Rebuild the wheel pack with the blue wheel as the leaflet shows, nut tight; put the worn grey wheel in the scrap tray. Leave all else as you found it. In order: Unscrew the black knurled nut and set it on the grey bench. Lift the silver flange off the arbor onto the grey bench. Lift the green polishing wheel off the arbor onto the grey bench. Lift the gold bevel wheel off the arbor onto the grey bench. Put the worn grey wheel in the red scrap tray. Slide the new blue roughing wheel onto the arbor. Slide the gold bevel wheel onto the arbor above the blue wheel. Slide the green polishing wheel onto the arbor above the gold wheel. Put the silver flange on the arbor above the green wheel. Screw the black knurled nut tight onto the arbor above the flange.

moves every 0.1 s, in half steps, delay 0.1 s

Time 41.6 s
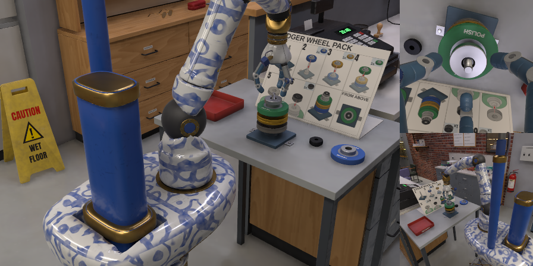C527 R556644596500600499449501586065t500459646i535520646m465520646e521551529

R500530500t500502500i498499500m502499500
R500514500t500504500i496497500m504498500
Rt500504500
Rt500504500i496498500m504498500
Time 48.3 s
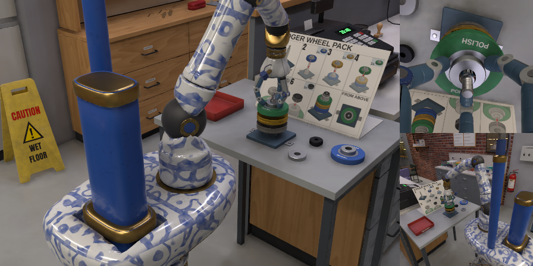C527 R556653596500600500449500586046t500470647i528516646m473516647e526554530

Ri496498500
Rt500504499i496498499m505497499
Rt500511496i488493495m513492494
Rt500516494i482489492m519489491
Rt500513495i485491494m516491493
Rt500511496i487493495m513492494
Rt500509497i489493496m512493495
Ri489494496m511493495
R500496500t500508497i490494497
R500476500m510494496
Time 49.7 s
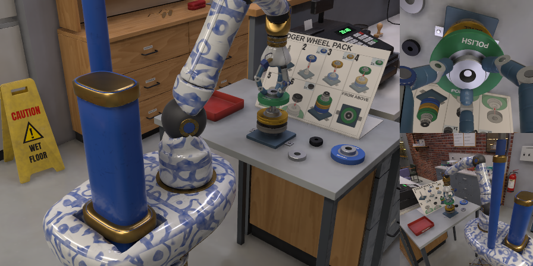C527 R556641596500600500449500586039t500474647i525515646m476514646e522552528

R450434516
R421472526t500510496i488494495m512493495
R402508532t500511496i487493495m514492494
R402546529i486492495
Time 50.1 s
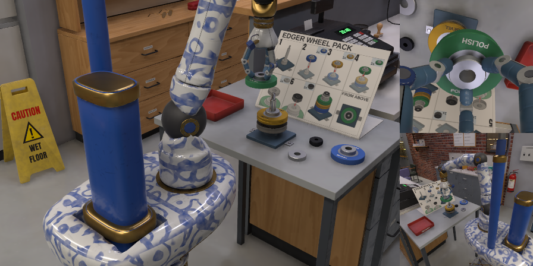C527 R543631600501600500449500586039t500473646i525515646m476514646e513548527

R415576525t500512496m515491494
R435598521t500511496
R454608515
R468612510t500510496i487492494m513492494
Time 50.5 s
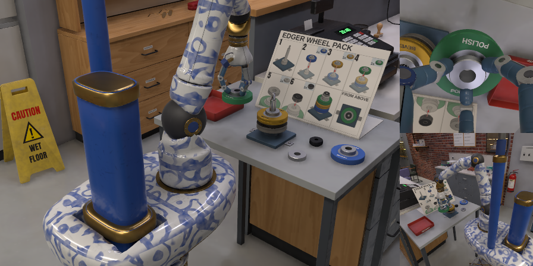C527 R526649605501600499449501586039t500474646i525515646m476514647e513549532

R480610505i488493495
R489598502t500509497i489493495m512493495
R496580501
R500556500e524524527
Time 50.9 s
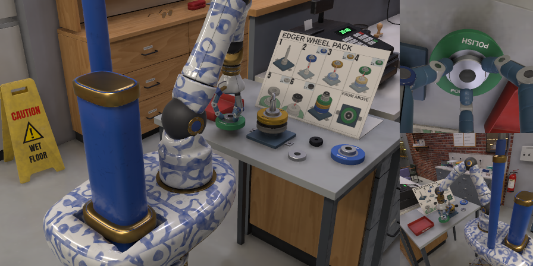C527 R522672606500600499449501586039t500473646i525514646m476514647e521556543

R501532499e516516515
R500514497
Rt500509497i489494496m511494496
Ri489494496m512493496
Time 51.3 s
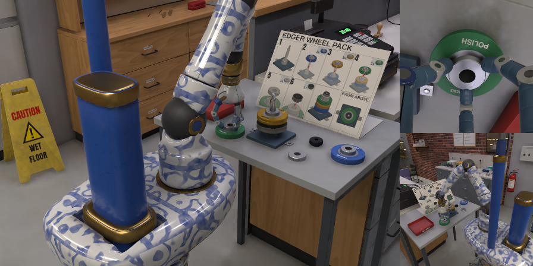C527 R522678606500600500449500586039t500473646i525514646m476514646e524559547

Rt500510497m512493495
R500502500t500508497i491495497m509495496
Rt500503499i497498499m503498499
R500500500t500499500i501500500m499500500
R500494500t500499500i501501500m499501500
R500488500t500498500i502501500m499501500
R500474500t500498500i502501500m498501500
R501460499t500494500i505503500m496503500
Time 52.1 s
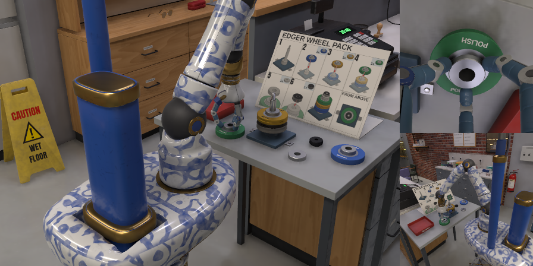C527 R522677606500600500449500586043t500471647i527515646m474515646e523559546

R504432499t500493500m495503500
R509406498
R520388493
R535382488
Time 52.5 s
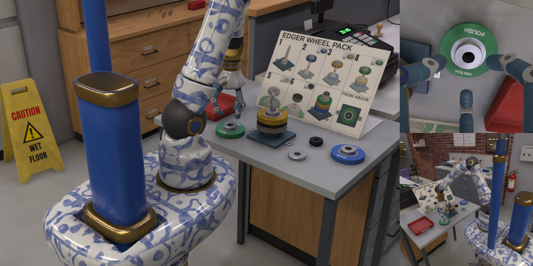C527 R523663606500600500449500586055t500464647i531518646m470517647e519553539

R556388482
R576404477
R598432471
R609462466
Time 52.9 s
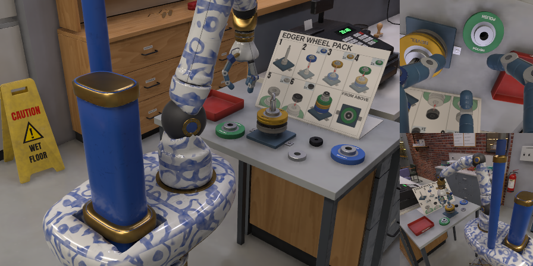C527 R534639603500600501449500586056t500463647i531518646m469518646e512548529

R598504468
R573542477
R540572488e547520504
R514588495
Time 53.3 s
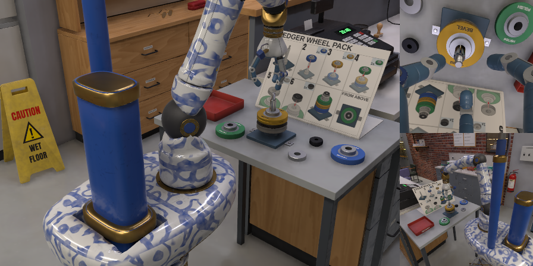C527 R554639597500600500449500586056t500463647i531518646m469518646e519551528

R501586499
R497572500
R497550500
R500530500t500503500i498499500m502499500
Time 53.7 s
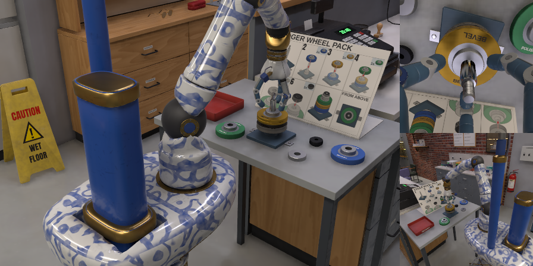C527 R556656596500600500449500586056t500463647i531518646m469518646e527555531

R500514500t500505500i493496500m504498500
Rt500505500i492495500
Rt500505500i496498500m504498500
Rt500505500i501501500m504498500
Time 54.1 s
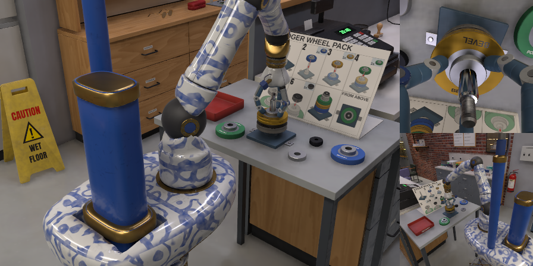C527 R556660596500600500449500586048t500468647i527516646m471517646e529556532

Rt500504500m504498500
Rt500502499i497498499m502499499
Rt500508497i487492496m510494496
Rt500515494i479487491m518489491
Rt500518492i475486488m523487488
Ri477487489m521488490
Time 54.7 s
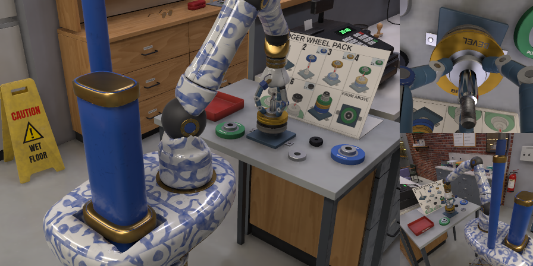C527 R556660596500600500449500586039t500474646i525515646m476514646e529556532

R500498500t500516493i478488489m520489490
Rt500515494i479488490m519489491
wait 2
R500480500t500514494i480488490
R500458500m518490491
R500434500
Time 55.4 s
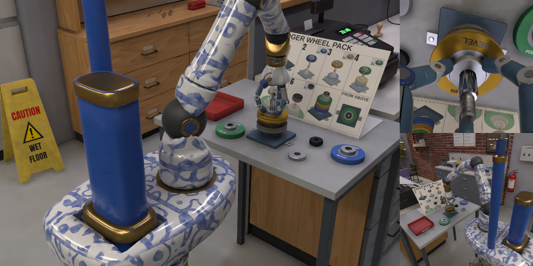C527 R556658596500600500449500586038t500474646i525515646m476513645e528556531

R500414500
R500404500
R498404504
R492420524
